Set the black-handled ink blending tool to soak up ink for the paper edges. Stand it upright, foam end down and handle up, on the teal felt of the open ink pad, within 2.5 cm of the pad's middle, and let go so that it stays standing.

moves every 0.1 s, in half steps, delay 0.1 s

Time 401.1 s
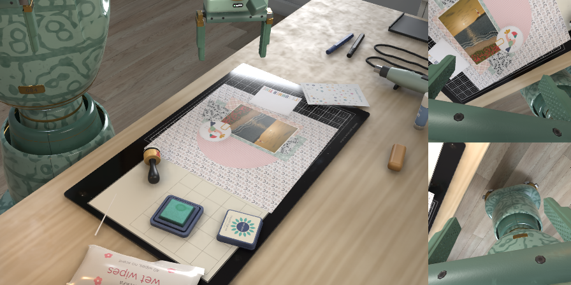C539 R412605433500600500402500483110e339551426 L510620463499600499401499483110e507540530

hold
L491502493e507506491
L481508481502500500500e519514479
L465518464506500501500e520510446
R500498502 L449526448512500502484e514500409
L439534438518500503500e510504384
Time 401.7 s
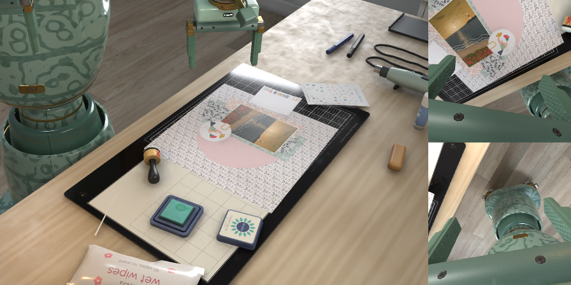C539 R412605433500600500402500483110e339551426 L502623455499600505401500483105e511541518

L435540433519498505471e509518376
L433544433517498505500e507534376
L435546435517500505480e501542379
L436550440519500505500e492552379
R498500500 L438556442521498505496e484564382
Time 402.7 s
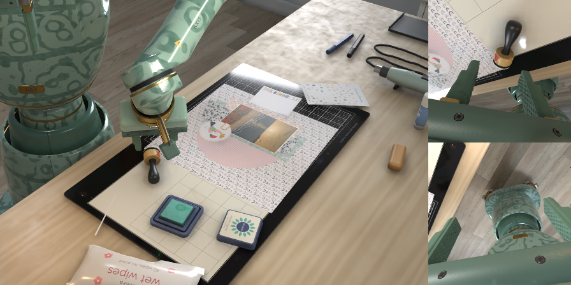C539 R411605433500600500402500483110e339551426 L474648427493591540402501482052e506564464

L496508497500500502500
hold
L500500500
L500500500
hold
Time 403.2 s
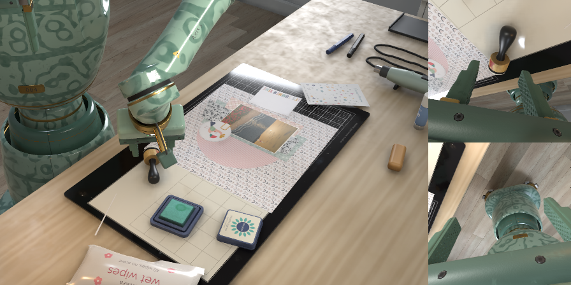C539 R411605433500600500402500483110e339551426 L473650426492591540402500482052e506568462

L501506496
L500518488e503526492
L500528484e500534486
L501534482500502500500e495532483
L500532486
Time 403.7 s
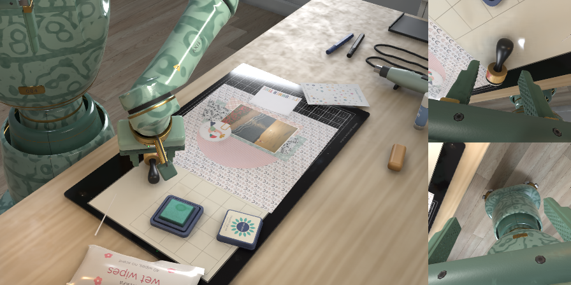C539 R412605433500600500402500483110e339551426 L474655423492591541402499482052e506573460

L499530494
L501526496
L500520498
L500510500
L500504502
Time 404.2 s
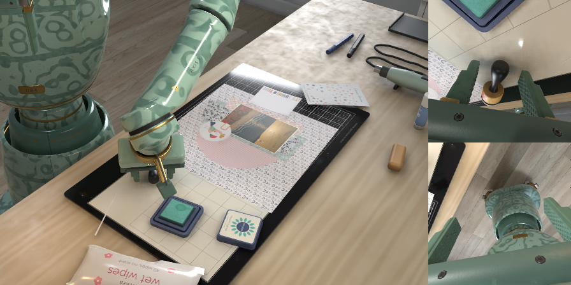C539 R411605433500600500402500483110e339551426 L474662421492591541401499483052e504578457

hold
L500498502500500498460
L500498500500500498460
L498498500500500500468
hold
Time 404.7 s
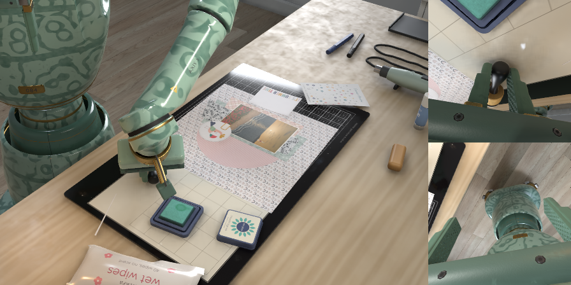C539 R411605433500600500402500483110e339551426 L473663421493591541401500483021e504578457

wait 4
L500498502
hold
L500498502
hold
hold
L500486498496500499500
L501472494492502499500
L502460488480504497500
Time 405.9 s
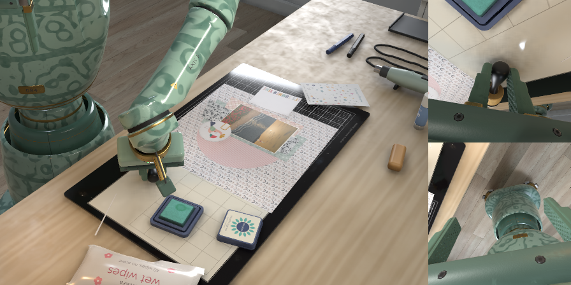C539 R411605433500600500402500483110e339551426 L474661421493592539401500483021e504577457

L505454481468504495500
L508448475458506494500e535472550
L509446469450508494500e541478559
L511448465446508494500
L512450463446508494500
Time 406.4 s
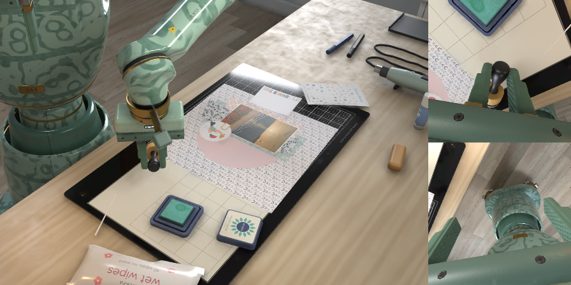C539 R411605433500600500402500483110e339551426 L476646413500600498401500490021e514568472

L514456464448508496500
L516462464448508498500
L518466464446508498500e538532558
L519472469446508498500
L520480473446508498500
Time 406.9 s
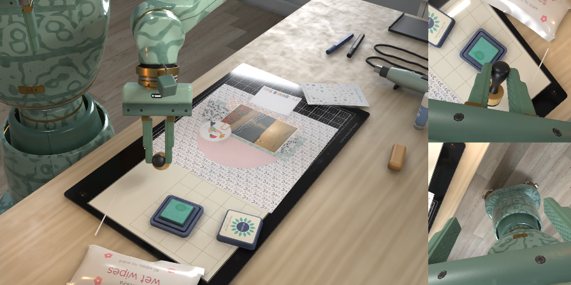C539 R411605433500600500402500483110e339551426 L480637404501588453400499497021e521571484

L518484474446508498500
L517490480445508500500
L518496487445508500500
L515504494449506500500e513542547
L512510500455506501500e507530533
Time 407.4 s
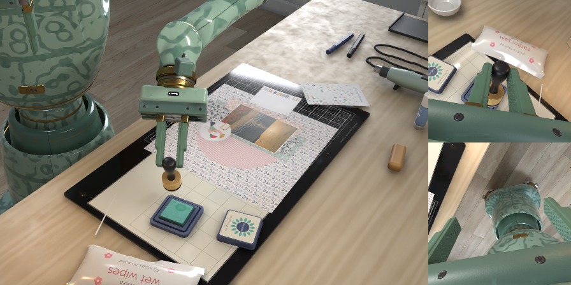C539 R412605433500600500402500483110e339551426 L485634398496550414400499504021e529587502

L508512501464506500500e505528523
L508516501472506500500e501522508
L504520499484504500500
L500518498492502499500
L500510498
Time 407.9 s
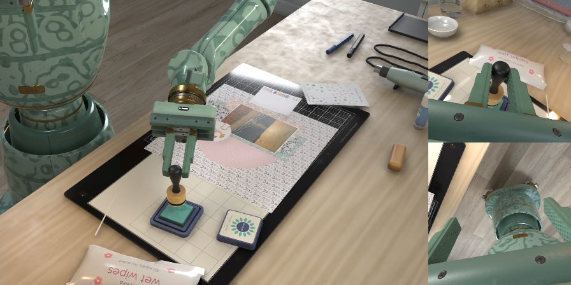C539 R411605433500600500402500483110e339551426 L487639398492531405400499508021e529591504

hold
hold
hold
L500502502
L500506502
L500506500e499494492
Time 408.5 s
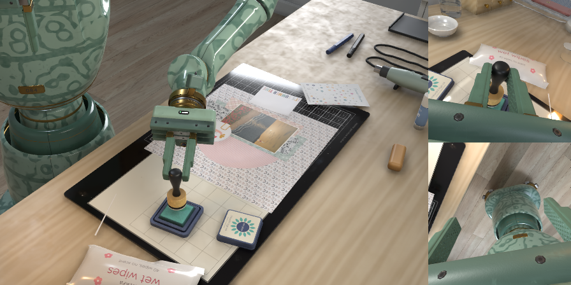C539 R411605433500600500402500483110e339551426 L487640398492530405400500508021e529592503

L500506500e499492492
L500504502e499492494
L500506502e499496494
L498504500e499494492
L498506500e499494492
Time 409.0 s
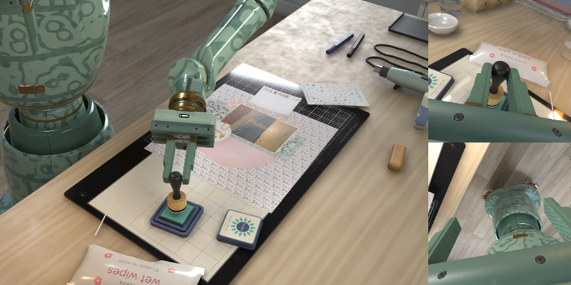C539 R411605433500600500402500483110e339551426 L487642398492530405400500508021e529591501

L500504502e499494494
L500504502e499494494
L498504500e501496496
L500506502e499496494
L500498502
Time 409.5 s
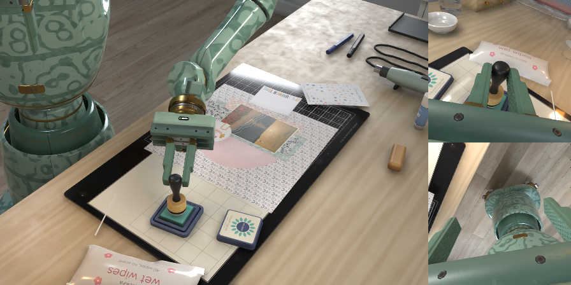C539 R411605433500600500402500483110e339551426 L487643398492530405400500508021e529589499

hold
hold
hold
hold
hold
L500500500500500500531
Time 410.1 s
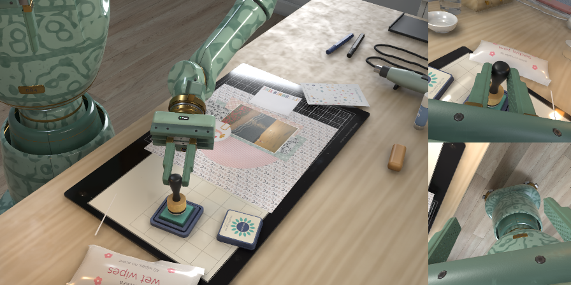C539 R411605433500600500402500483110e339551426 L487643398492530405400500508021e528589499

hold
hold
L500498502
L499496504
L500492512
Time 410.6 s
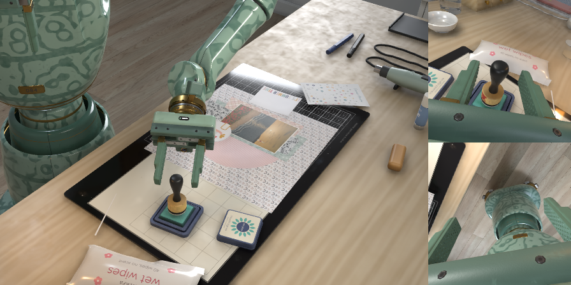C539 R411605433500600500402500483110e339551426 L487643398492530405400500508052e529589499

L502486525
L505474543
L506468556
L504468555
L502470551
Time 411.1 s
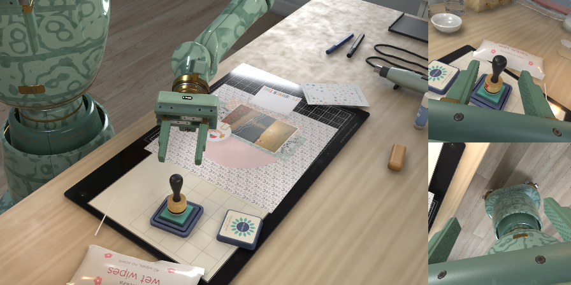C539 R411605433500600500402500483110e339551426 L488637408492530405400500508052e530592513

L500476538
L502484525500500500500
L502492512
hold
hold
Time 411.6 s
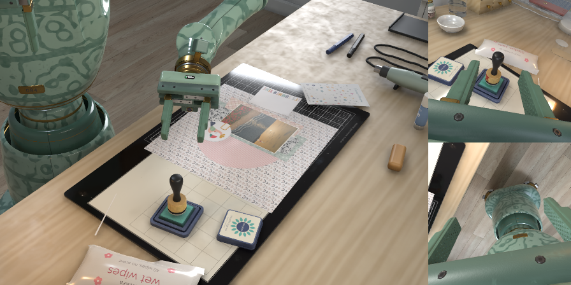C539 R411605433500600500402500483110e339551426 L488633415492530405400500508052e528601530

hold
hold
hold
hold
hold
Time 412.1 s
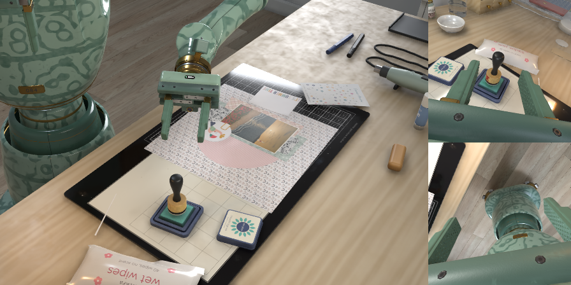C539 R411605433500600500402500483110e339551426 L488633415492530405400500508052e528601530

hold
hold
hold
hold
hold
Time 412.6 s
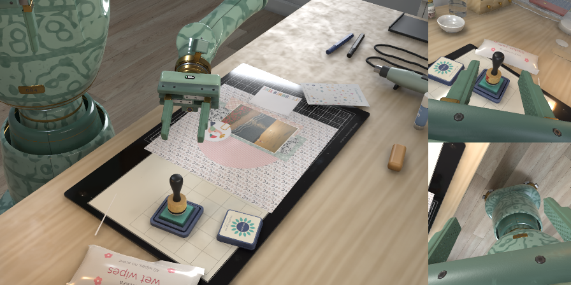C539 R411605433500600500402500483110e339551426 L488633415492530405400500508052e528601530

done
